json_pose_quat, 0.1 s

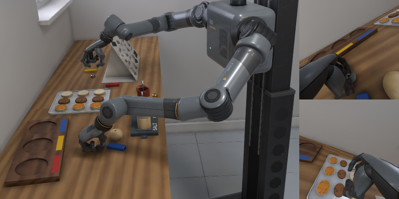R 598 -334 1028, 7 19 -98, 86 -50 -4, 12, tips 17 26 107, 26 67 109, 6 43 74, -13 40 66. L 674 101 854, -9 -18 -98, -95 30 3, 4, tips 17 -31 107, 25 -60 109, 6 -44 75, -13 -40 67. Base. Camera 751 1387 1610, -21 -89 -41, -97 25 -6
{"right": {"position": [0.598, -0.334, 1.028], "rotation": [0.067, -0.863, -0.494, -0.079], "gripper": 0.012, "thumb": [0.017, 0.026, 0.107], "index": [0.026, 0.067, 0.109], "middle": [0.006, 0.043, 0.074], "ring": [-0.013, 0.040, 0.066]}, "left": {"position": [0.674, 0.101, 0.854], "rotation": [0.092, 0.588, -0.802, 0.046], "gripper": 0.004, "thumb": [0.017, -0.031, 0.107], "index": [0.025, -0.060, 0.109], "middle": [0.006, -0.044, 0.075], "ring": [-0.013, -0.040, 0.067]}, "base": [0.000, 0.000, 0.000]}

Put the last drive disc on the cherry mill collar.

{"right": {"index": [0.025, 0.067, 0.109], "middle": [0.006, 0.044, 0.074], "ring": [-0.013, 0.041, 0.066]}, "left": {"gripper": 0.006, "thumb": [0.017, -0.030, 0.107], "index": [0.025, -0.059, 0.109]}}
